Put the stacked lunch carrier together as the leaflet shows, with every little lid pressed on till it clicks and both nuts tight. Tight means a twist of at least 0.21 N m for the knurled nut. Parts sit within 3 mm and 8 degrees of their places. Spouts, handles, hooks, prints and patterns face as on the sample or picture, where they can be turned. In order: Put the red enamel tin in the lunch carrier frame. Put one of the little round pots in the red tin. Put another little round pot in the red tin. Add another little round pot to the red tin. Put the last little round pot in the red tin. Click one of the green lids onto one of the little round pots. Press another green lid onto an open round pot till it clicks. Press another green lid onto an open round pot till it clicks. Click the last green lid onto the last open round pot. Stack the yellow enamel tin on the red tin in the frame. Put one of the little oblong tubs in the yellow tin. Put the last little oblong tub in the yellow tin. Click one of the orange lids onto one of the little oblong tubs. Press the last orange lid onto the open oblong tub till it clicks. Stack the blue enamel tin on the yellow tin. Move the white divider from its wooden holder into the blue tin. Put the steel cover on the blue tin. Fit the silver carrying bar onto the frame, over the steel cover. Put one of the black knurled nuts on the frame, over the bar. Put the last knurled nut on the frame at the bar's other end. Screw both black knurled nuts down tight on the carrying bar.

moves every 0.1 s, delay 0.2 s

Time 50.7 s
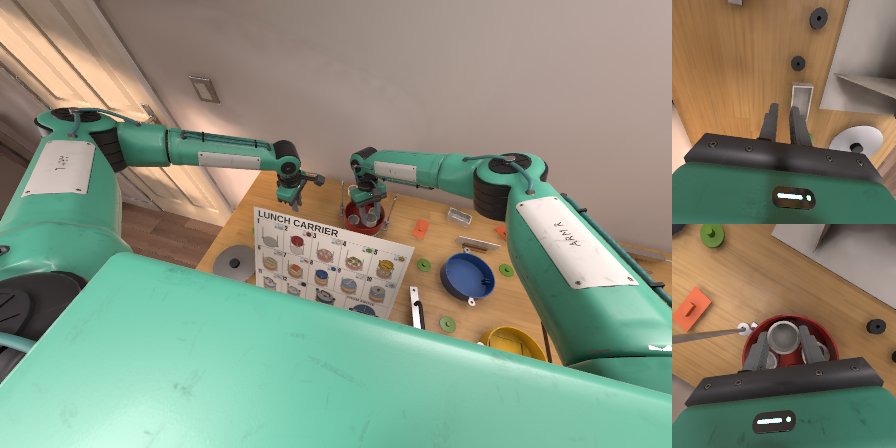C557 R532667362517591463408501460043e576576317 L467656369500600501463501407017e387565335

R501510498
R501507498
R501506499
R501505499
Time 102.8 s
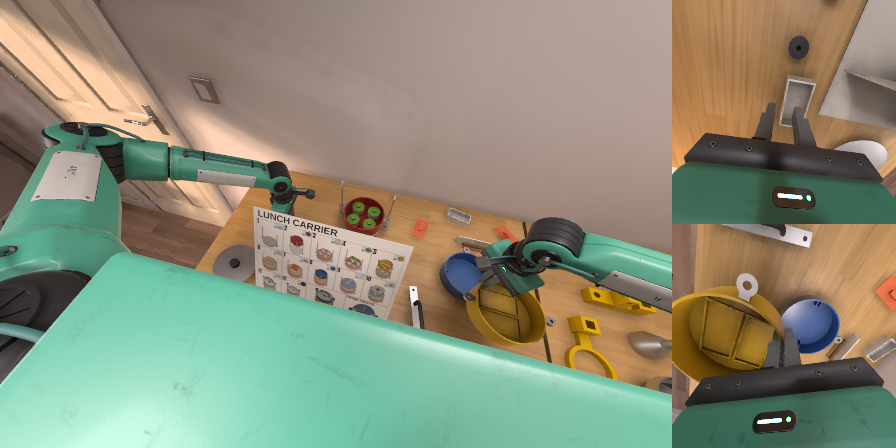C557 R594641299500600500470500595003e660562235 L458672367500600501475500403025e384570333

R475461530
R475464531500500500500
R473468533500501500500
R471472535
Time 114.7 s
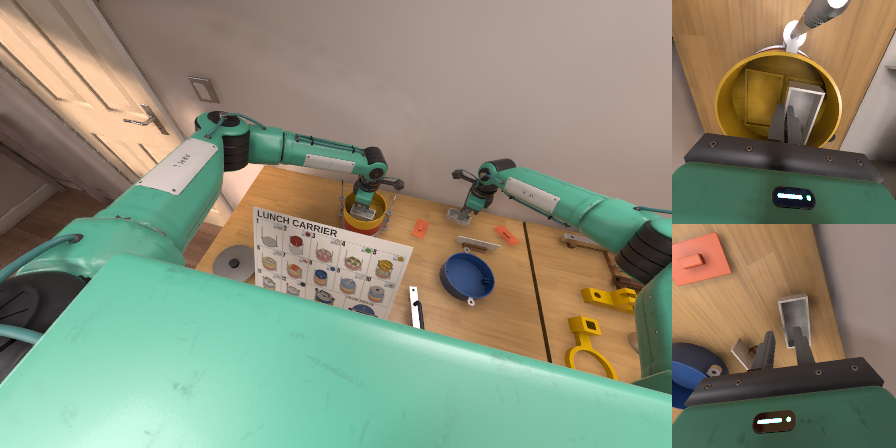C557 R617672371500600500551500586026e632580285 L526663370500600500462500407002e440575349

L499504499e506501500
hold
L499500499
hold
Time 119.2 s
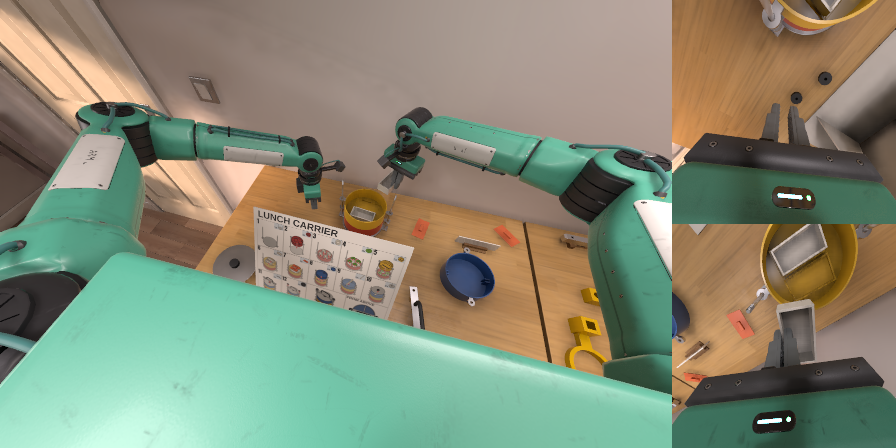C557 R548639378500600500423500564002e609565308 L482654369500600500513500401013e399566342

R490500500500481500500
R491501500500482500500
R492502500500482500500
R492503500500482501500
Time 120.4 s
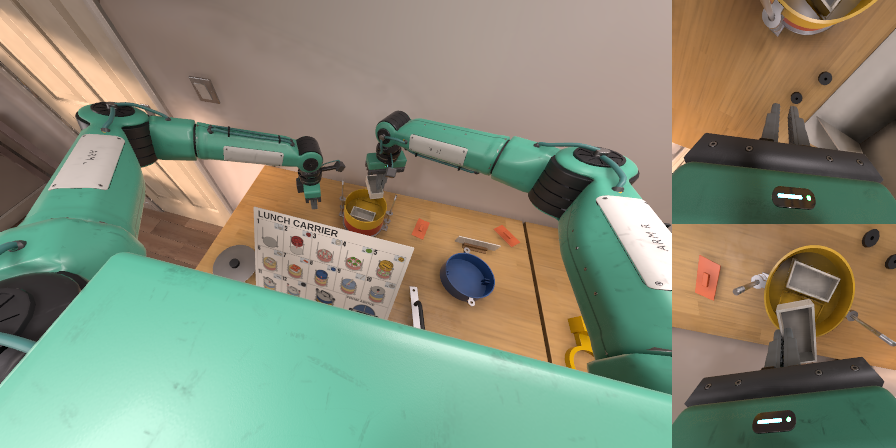C557 R537643380500600500401500484002e599568312 L482654369500600500513500401013e399566342

R496504501501481500500
R496505500500481500500
R496505500500482500500
R496505500500482500500
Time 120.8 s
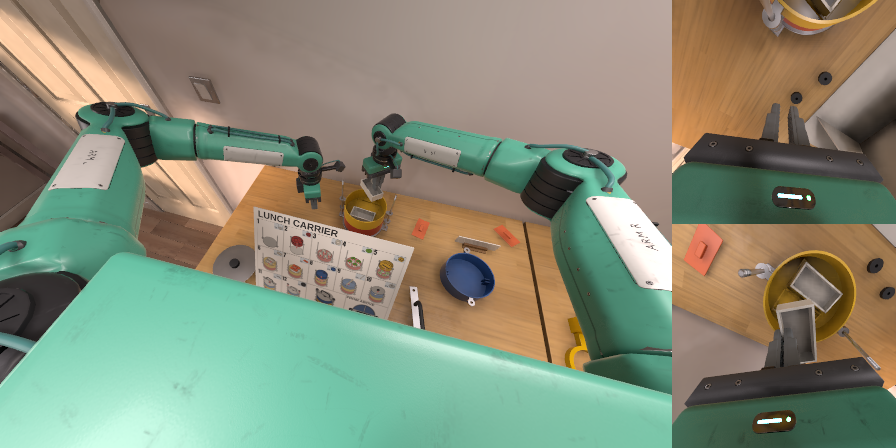C557 R535645381500600500410500457002e596569313 L482654369500600500513500401013e398566342

R497505500500482500500
R497506500500481500500
R497505500500481500500
R497505500501481500500
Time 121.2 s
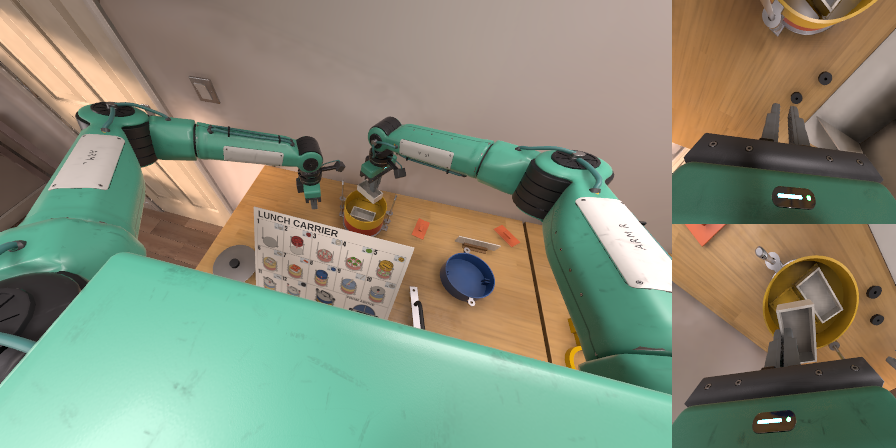C557 R533648382500600500425500434002e594570314 L482654369500600500513500401013e399566341

R498505501501481501500
R498506501500482501500
R498506500500484500500
R499508499500486500500
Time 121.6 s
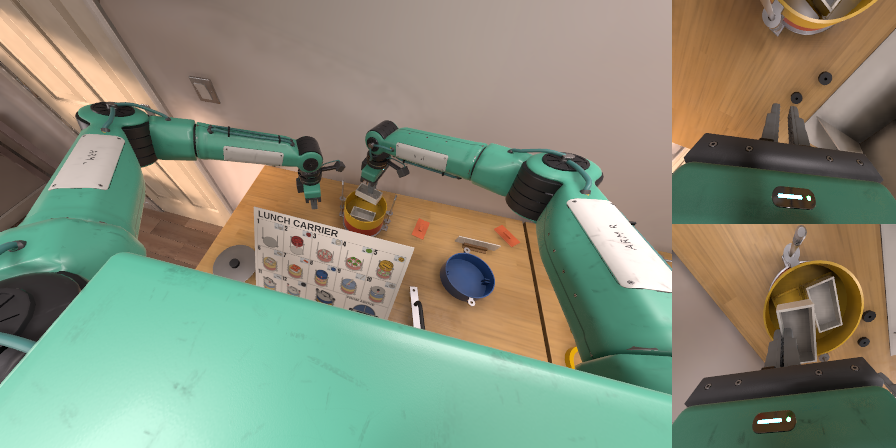C557 R532651383500600500447500415002e592572314 L482654369500600500513500401013e399566342

R499514499500491500500
R500520499500496500500
R501519499501498500500
R501514499
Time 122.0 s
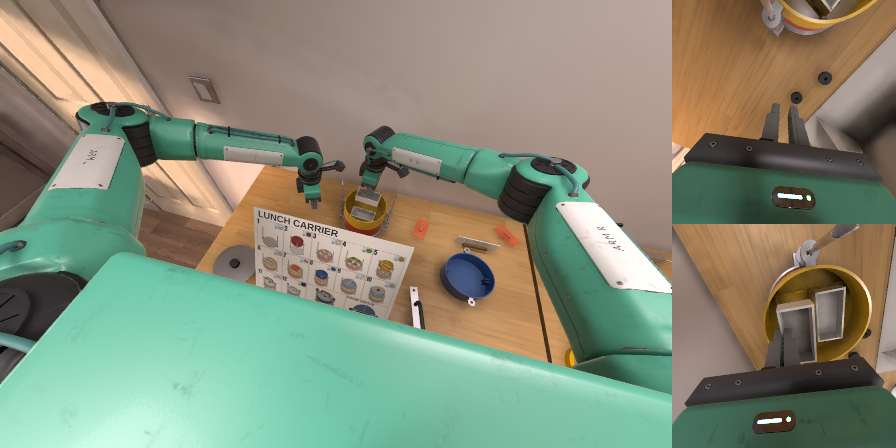C557 R531657383500600500462500407002e589574314 L482654369500600500513500401013e399566342

R501507498500500500500
hold
hold
hold
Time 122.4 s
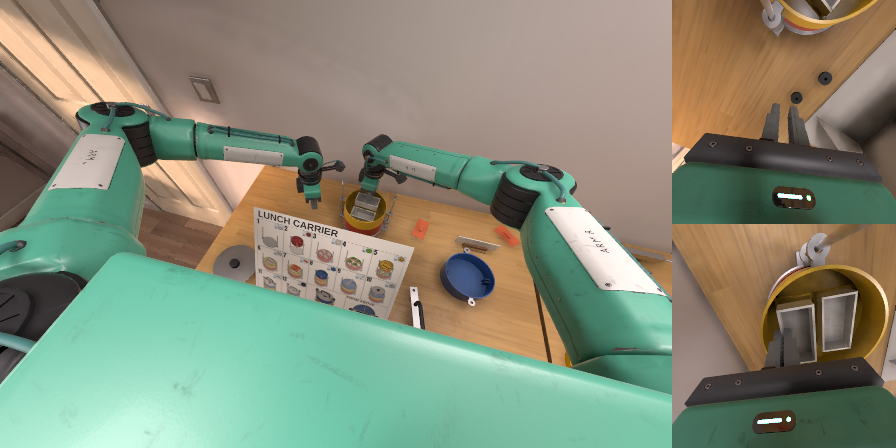C557 R531662383500600500463500407002e587578314 L482654369500600500513500401013e399566342

hold
hold
R502498498 L502499499
hold
R502499499 L502499498
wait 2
R500502498
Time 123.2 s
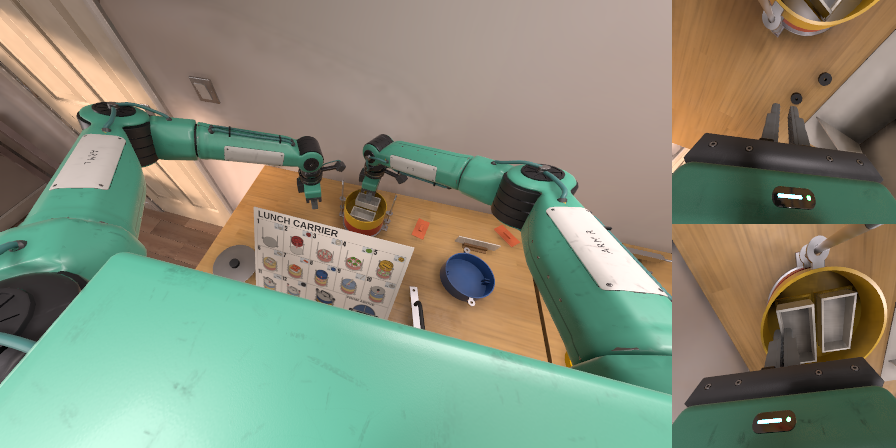C557 R531662383500600500463500407002e588578314 L482654369500600500513500401013e399566342

R500505498
R500507498
R501506498
R501506498
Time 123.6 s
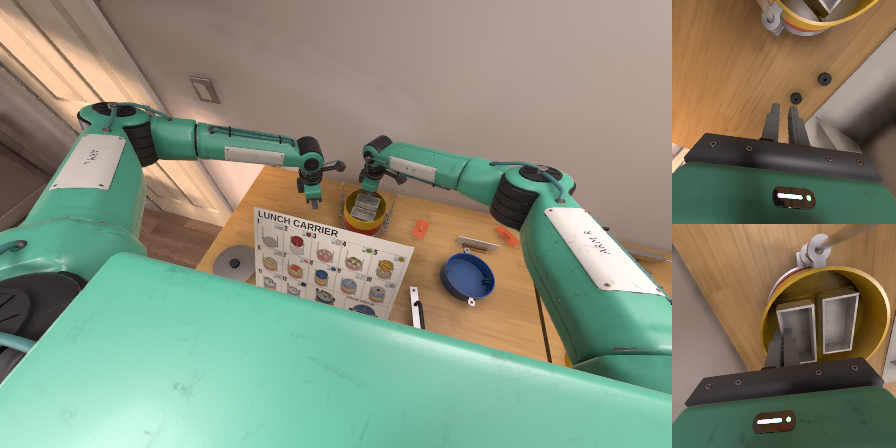C557 R531663383500600500463500407002e587579314 L482654369500600500513500401013e399566342

R501505498
hold
hold
hold
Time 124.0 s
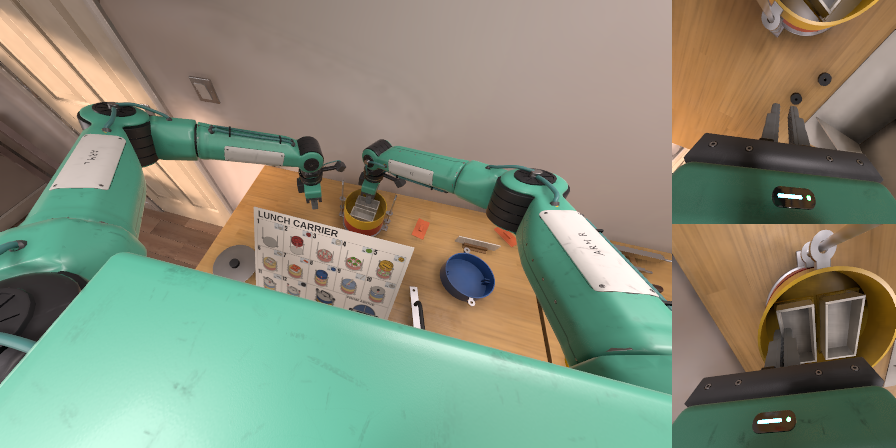C557 R531666383500600500463500407002e586581314 L482654369500600500513500401013e399566342

hold
R500500499500500500511
hold
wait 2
R501494499
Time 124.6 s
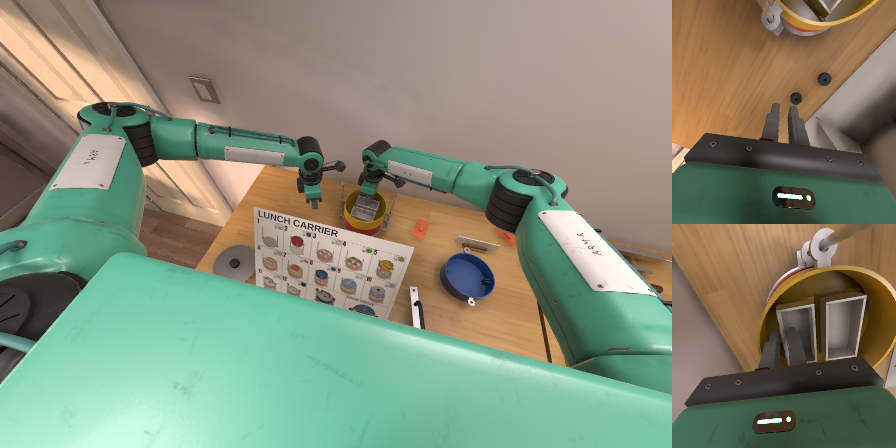C557 R531667383500600500463500407013e586581314 L482654369500600500513500401013e399566342

R501486498
R503477498500499500500
R505470497500497500500
R511471494500493500500
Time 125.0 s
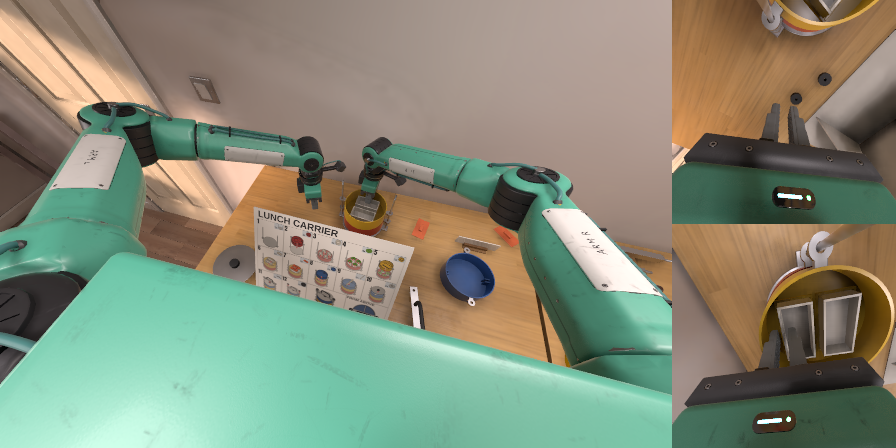C557 R531663383500600500463500407013e587579314 L482654369500600500513500401013e399566342

R519480491500487500500
R524488490500483501500
R526492489500481501500
R526494488500481500500
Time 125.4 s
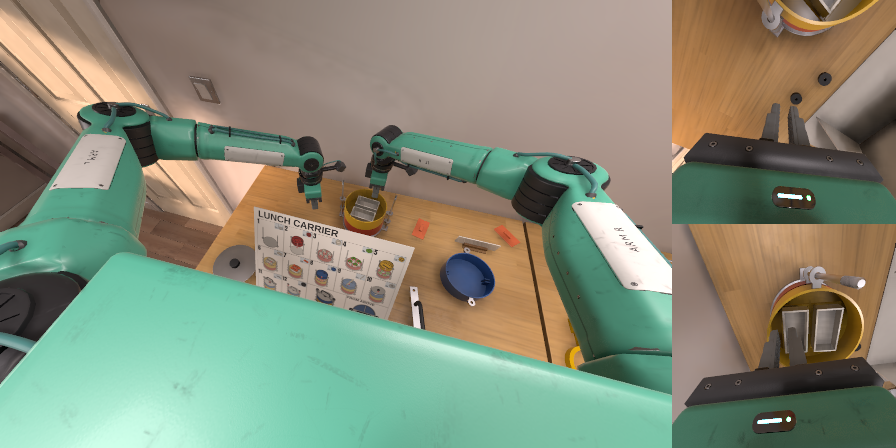C557 R537653381500600500477500403013e595573313 L482654369500600500513500401013e399566342

R526496488500481499500
R525498489500481500500
R525500489499481500500
R525502489499481500500e516496492
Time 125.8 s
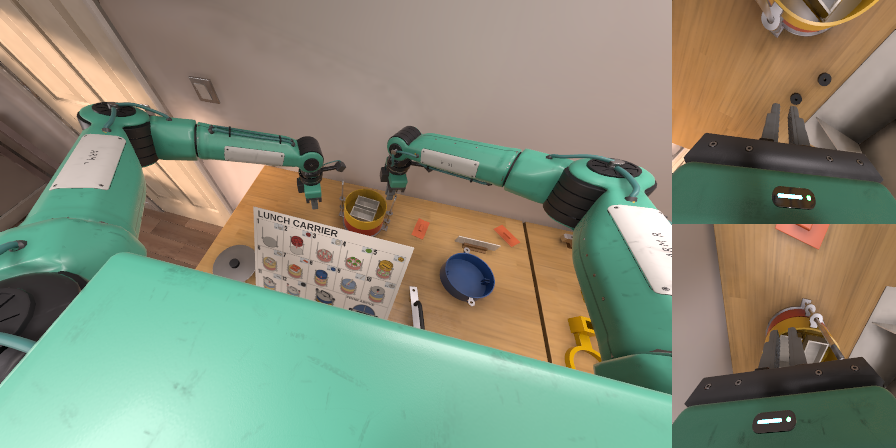C557 R547651376500600501505501400013e605570309 L482654369500600500513500401013e399566342

R524505489500481500500 Le502499501
R523508489500482500523
R523511490500482500500
R523515490500481500500
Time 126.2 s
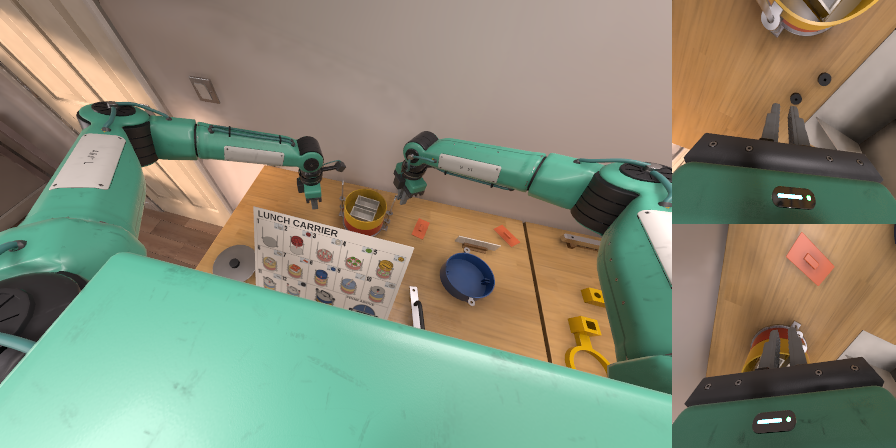C557 R558653372500600500534500406013e614569304 L482654369500600500513500401013e399566342

R523518490500481500500
R522520490500481500500
R523520490500481500500
R521520490500481500500
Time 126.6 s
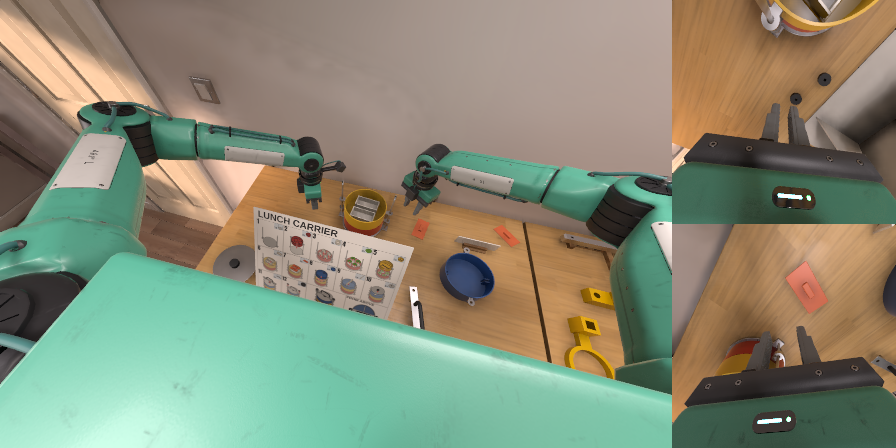C557 R568660368500600500558500419036e620571300 L482654369500600500513500401013e399566342

R521519490500482500500
R519517491500484500500
R516514493500487500500
R512511494500489500500
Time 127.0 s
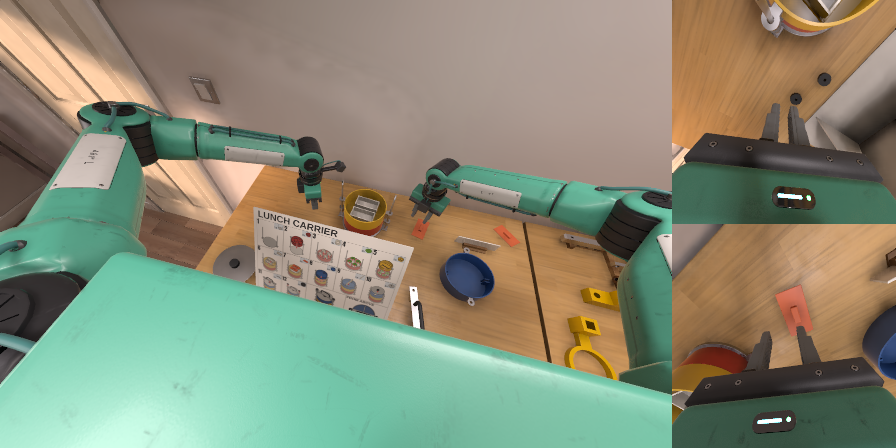C557 R577669365500600500579500438036e625574295 L482654369500600500513500401013e399566342

R508507496500493500500
R504504497500496500500
hold
hold
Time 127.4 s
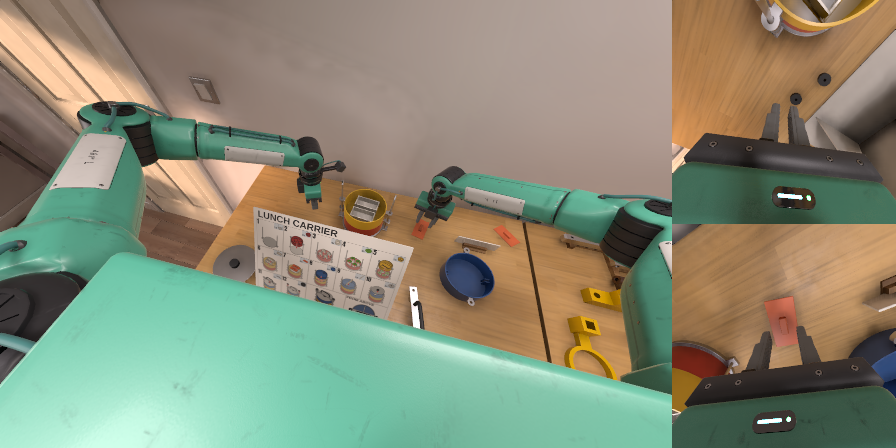C557 R581674363500600500586500450036e627577293 L482654369500600500513500401013e399566342

hold
hold
hold
R499499499
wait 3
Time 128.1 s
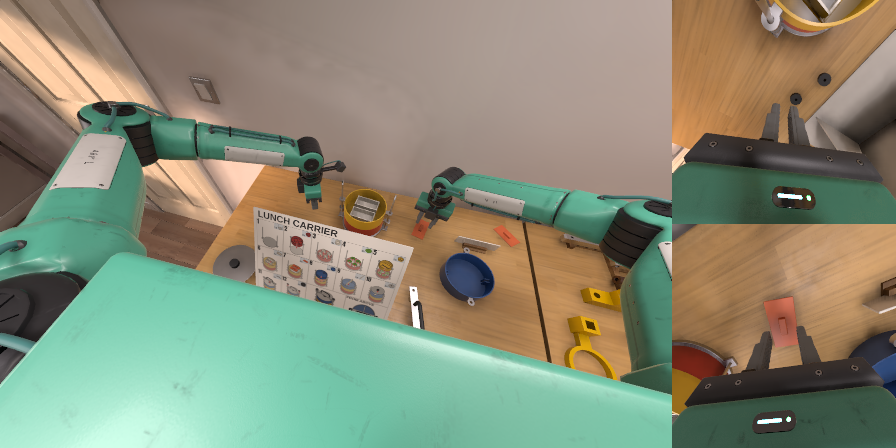C557 R581674363500600500587500450036e627577293 L482654369500600500513500401013e399566342

R500504499
R500509499501500500500
R499513499
R500514499
R500512499
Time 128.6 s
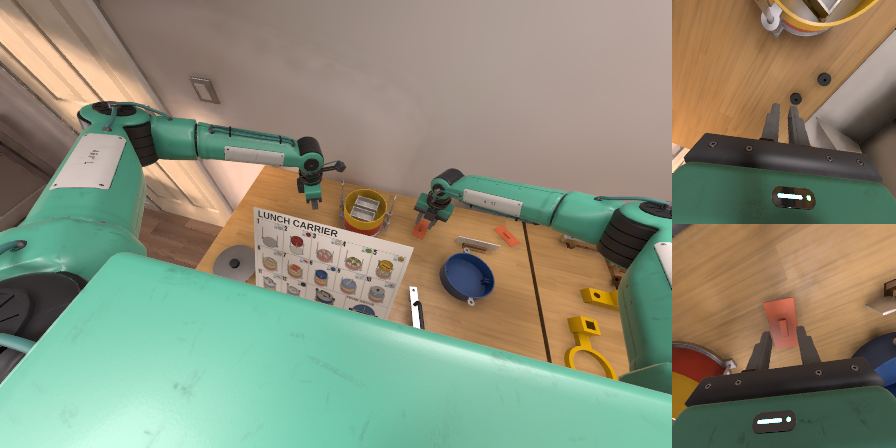C557 R581676363500600500587500450036e626578293 L482654369500600500513500401013e399566342

R499509499
R500504499
hold
hold
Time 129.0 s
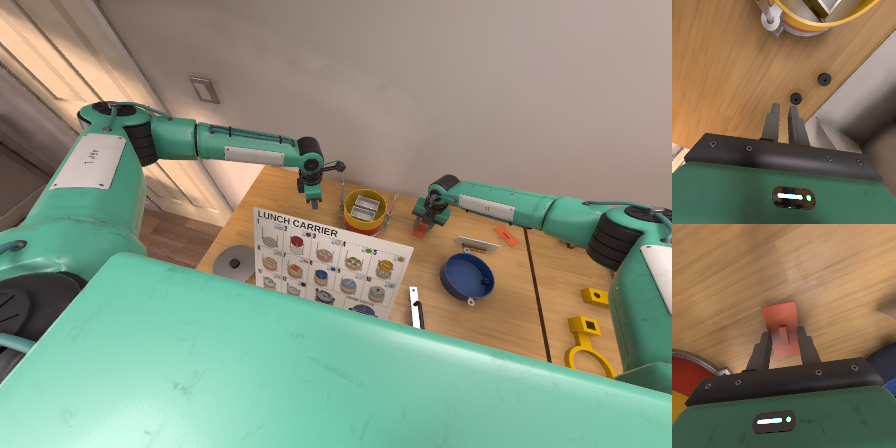C557 R581682363500600501587500450036e624581293 L482654369500600500513500401013e399566342

R500499499500500500464
hold
hold
hold
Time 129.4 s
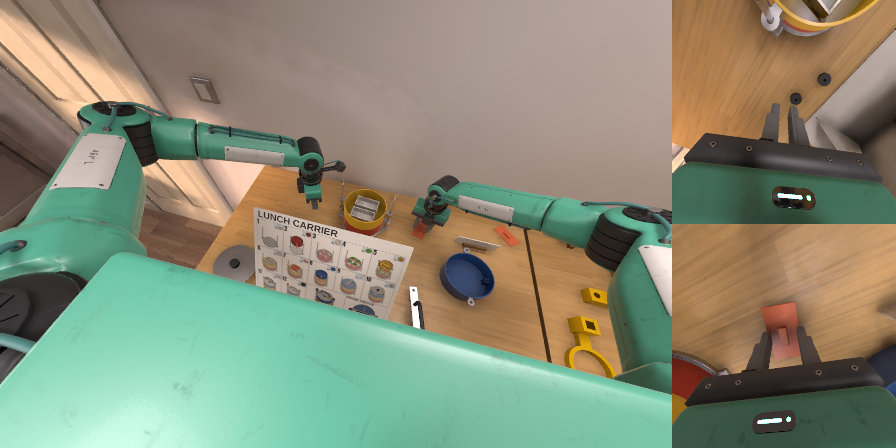C557 R581682363500600501587500450034e624581293 L482654369500600500513500401013e399566342

hold
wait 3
R500495498
R499488499
R497482502500503500500
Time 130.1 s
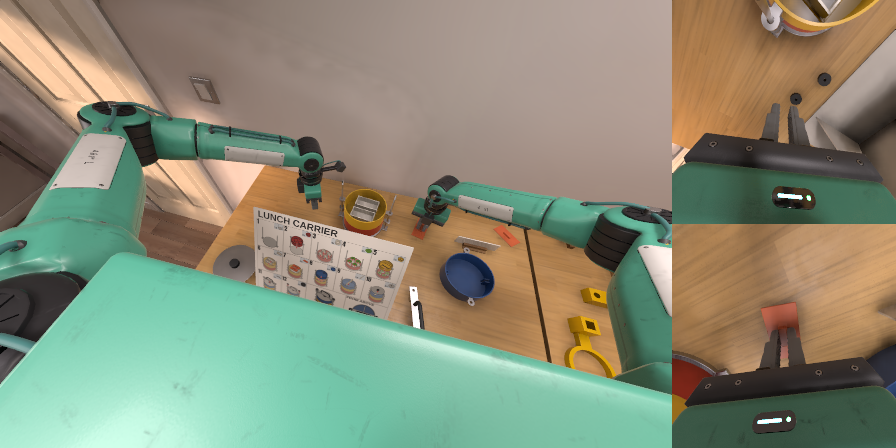C557 R581682363500600500587500450011e624582293 L482654369500600500513500401013e399566342

R493480506500507500500
R489478511500512500500
R486477516500516500500
R485476517500518500500
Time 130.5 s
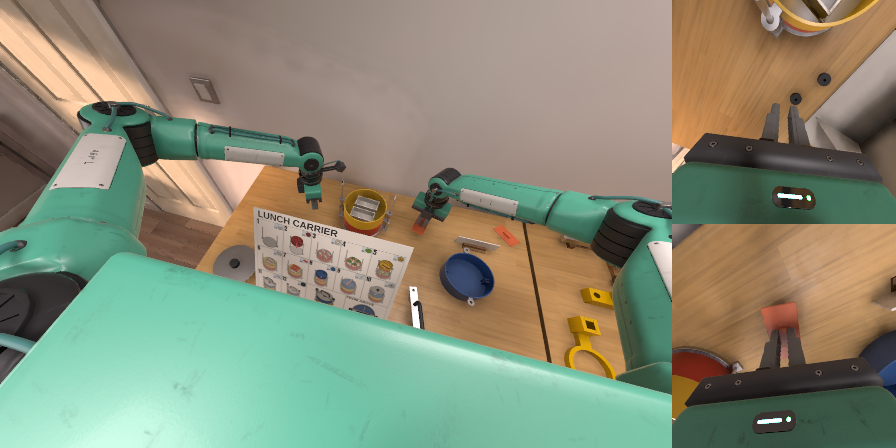C557 R579675365500600500583500444011e625578294 L482654369500600500513500401013e399566342

R484476517500518500500
R484476518500518500500
R484477517500518500500
R483478515501518500500
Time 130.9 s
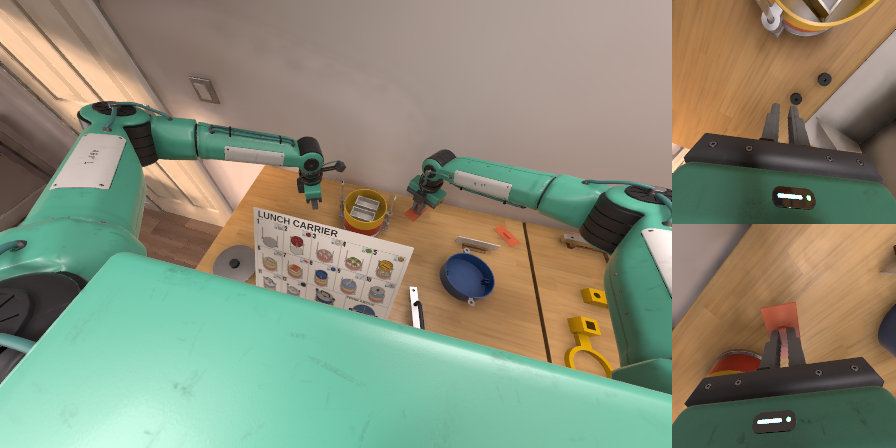C557 R573665373500600500565500424011e620575298 L482654369500600500513500401013e399566342

R482480514501518500500
R481483511500518500500
R479484509500518500500
R477486507500518500500
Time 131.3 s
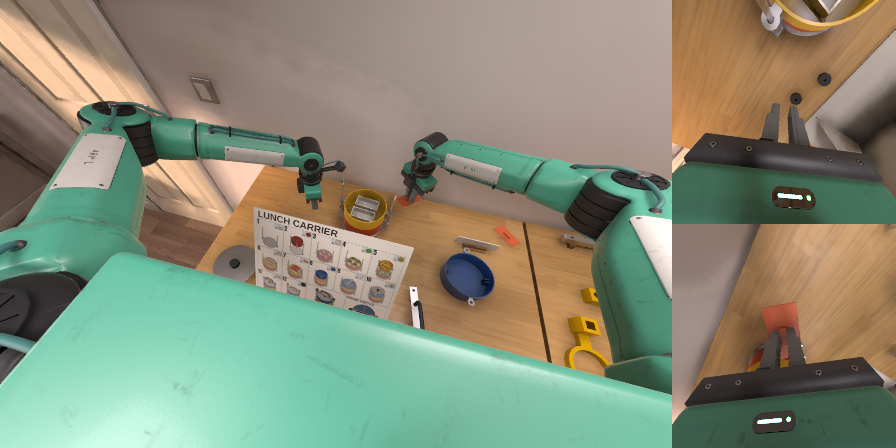C557 R565656380500600501542501409011e614572304 L482654369500600500513500401013e399566342

R476488505501518500500
R475491502501518500500
R473494499500518500500
R473497497500518500500
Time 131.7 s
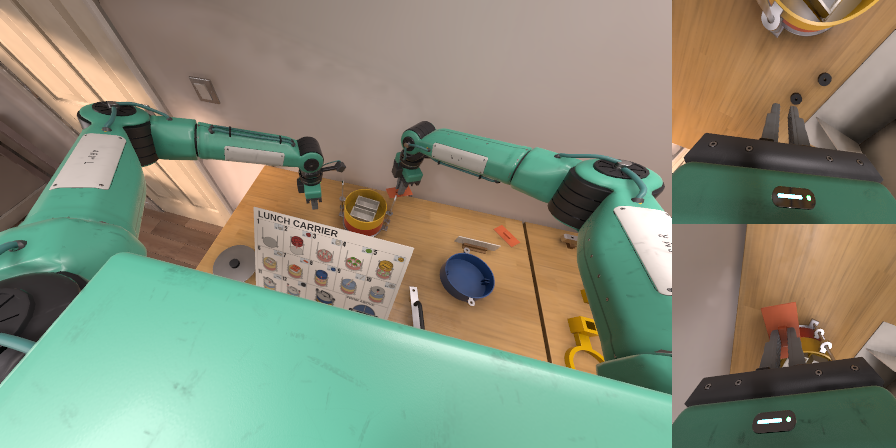C557 R555651383500600501516501401011e607570308 L482654369500600500513500401013e399566342

R471499495500518500500
R470501492500518500500e481501508
R470502490500517500500
R473502491500515500500
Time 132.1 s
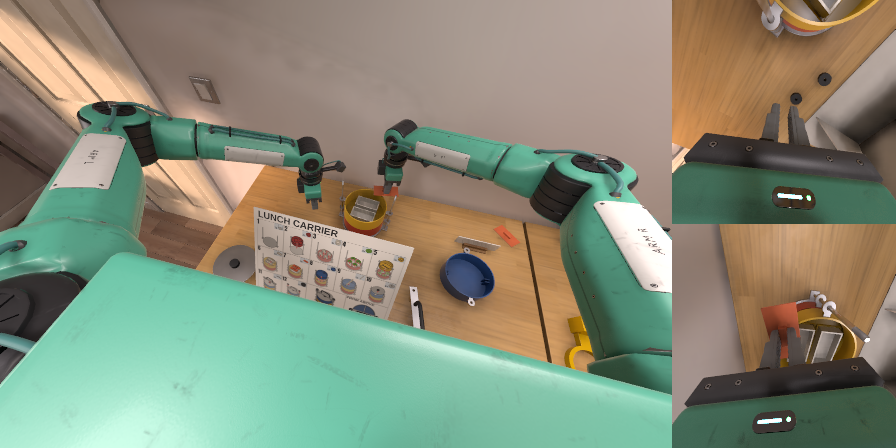C557 R543650382500600500489501401011e600570311 L482654369500600500513500401013e399566342

R477503492500513501500
R482502493500510501500
R489501495500507500500
R494500497501504500500
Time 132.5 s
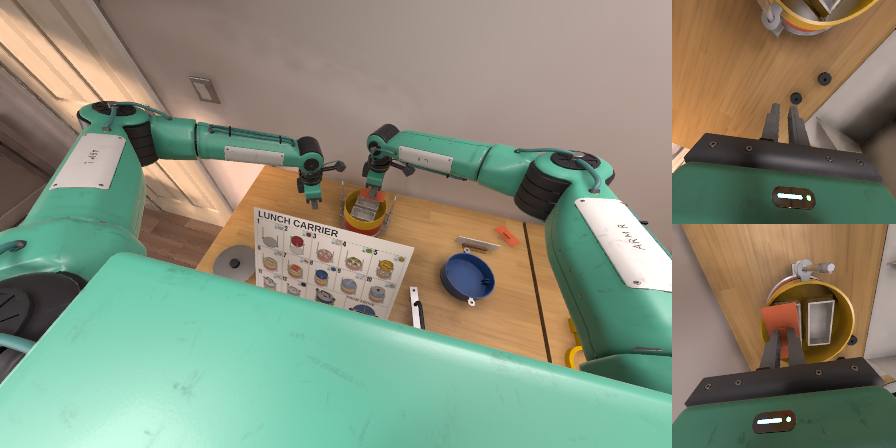C557 R532652379500600500468500405011e594571313 L482654369500600500513500401013e399566342

hold
hold
R501498498500500500500
hold
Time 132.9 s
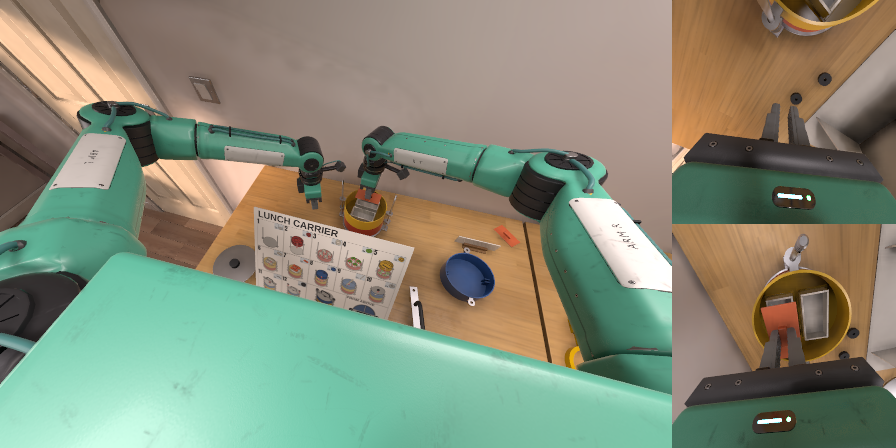C557 R529652378500600501463501407011e593571314 L482654369500600500513500401013e399566342

R501502499501500499500
R502509499504500496500
R503513499505500495500
R502514499505500495500
R501511499504500497500
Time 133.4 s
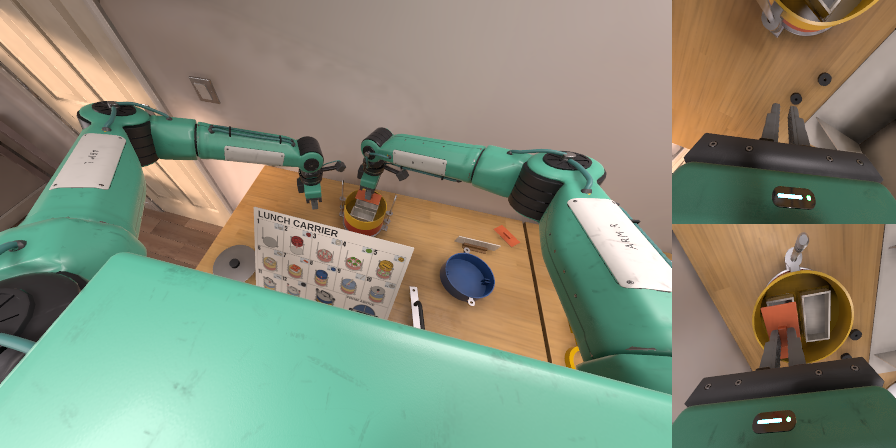C557 R529654378503600503463504407011e592571314 L482654369500600500513500401013e399566342

R501508498
R501505498
hold
R499500498
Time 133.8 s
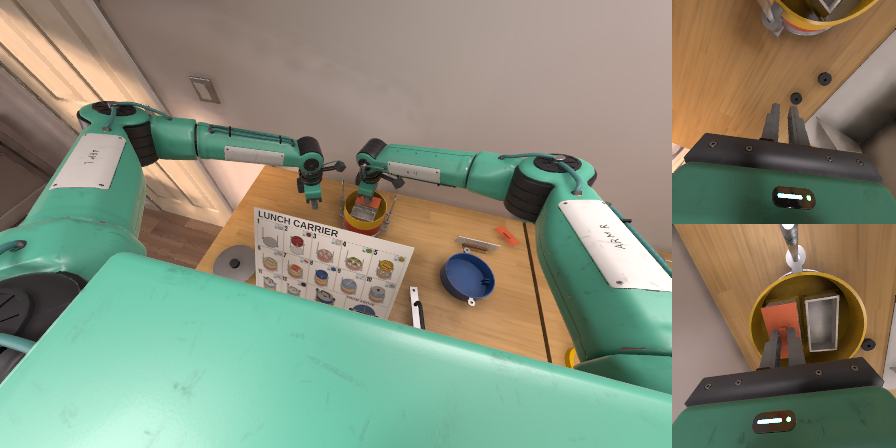C557 R530659379508599508464511407011e591573314 L482654369500600500513500401013e399566342

R498500497
R497500497
R497500497499500501500
R498502498497500504500
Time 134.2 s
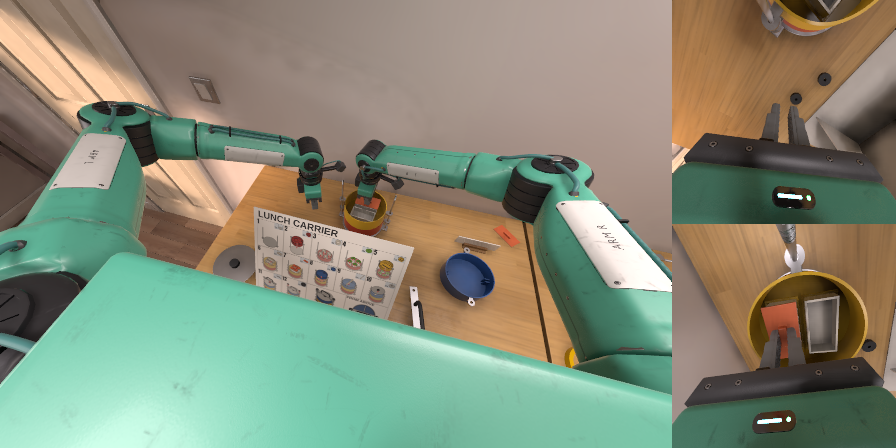C557 R529660378508599508464511407011e590573314 L482654369500600500513500401013e399566342

R500502499494500507500
R502503499494500506500
R503503499
R502505499
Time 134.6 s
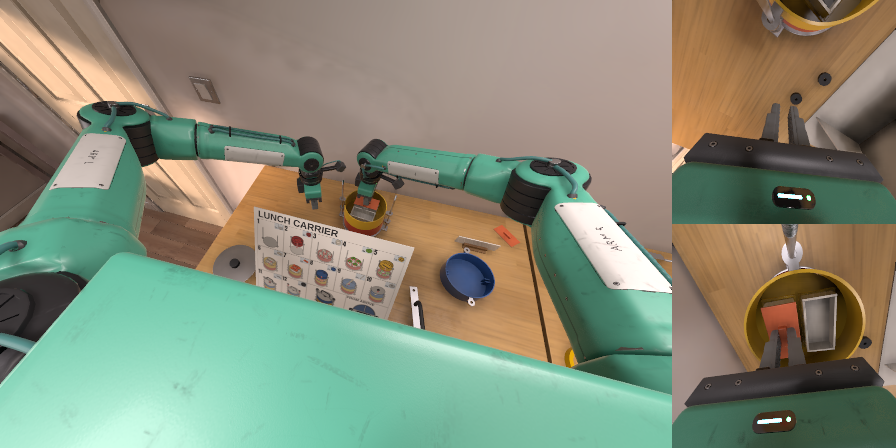C557 R528660378503600504463504407011e590575314 L482654369500600500513500401013e399566342

R502508499
R502511499
R502514499
R502516499
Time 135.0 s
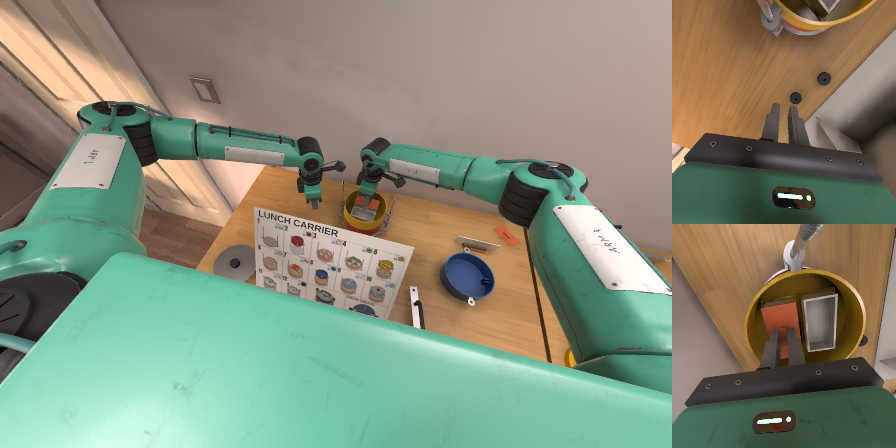C557 R529661379500600501463501407011e590576314 L482654369500600500513500401013e399566342

hold
R502513499
R502510499
R502506499
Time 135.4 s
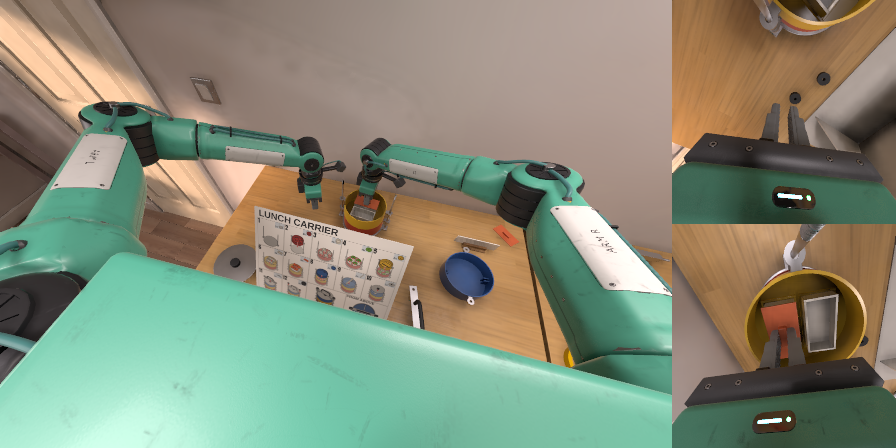C557 R529661380500600501463501407011e590577315 L482654370500600500513500401013e400566344

R502503499500500500500
R502502499
hold
hold
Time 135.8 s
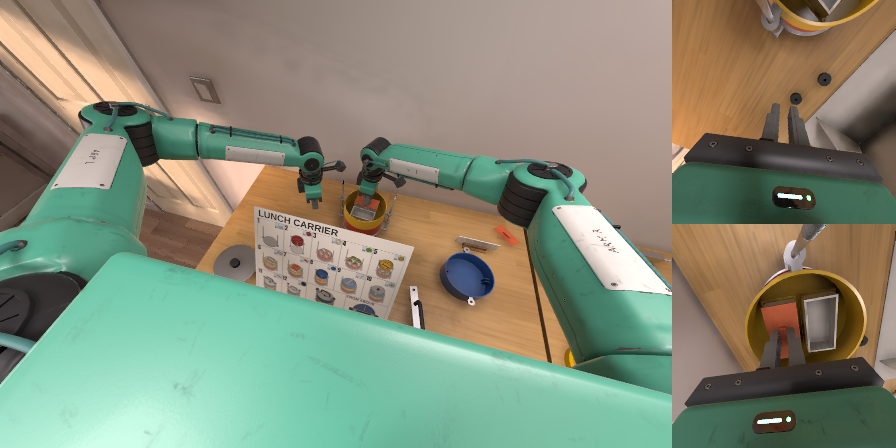C557 R529661379500600501463501407011e590577314 L482654369500600500513500401013e400566343

R501499498
hold
hold
hold
